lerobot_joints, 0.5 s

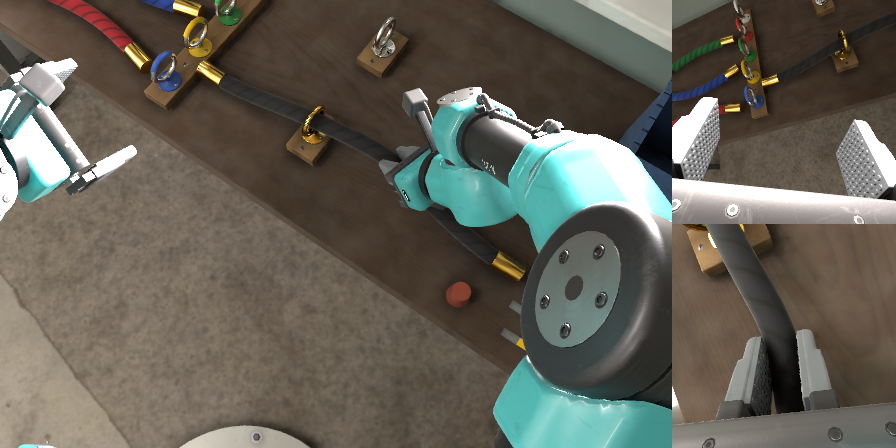R joints -5 51 96 47 19 79, 664 -80 821, 32 56 -76, 87 -50 -1, 23. L joints -10 8 140 21 -22 110, 495 232 1048, 81 -21 -55, -49 -75 -44, 94. Camera 276 -120 1623, 32 11 -94, 34 -94 1
{"right_j1.pos": -5.4, "right_j2.pos": 50.5, "right_j3.pos": 95.9, "right_j4.pos": 47.0, "right_j5.pos": 18.8, "right_j6.pos": 79.2, "right_grip.pos": 24, "left_j1.pos": -10.2, "left_j2.pos": 7.7, "left_j3.pos": 139.5, "left_j4.pos": 21.4, "left_j5.pos": -22.2, "left_j6.pos": 109.7, "left_grip.pos": 100}

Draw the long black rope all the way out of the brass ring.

{"right_j1.pos": -6.7, "right_j2.pos": 41.5, "right_j3.pos": 96.3, "right_j4.pos": 33.2, "right_j5.pos": 24.1, "right_j6.pos": 95.9, "right_grip.pos": 14, "left_j1.pos": -10.2, "left_j2.pos": 7.7, "left_j3.pos": 139.5, "left_j4.pos": 21.4, "left_j5.pos": -22.2, "left_j6.pos": 109.7, "left_grip.pos": 100}
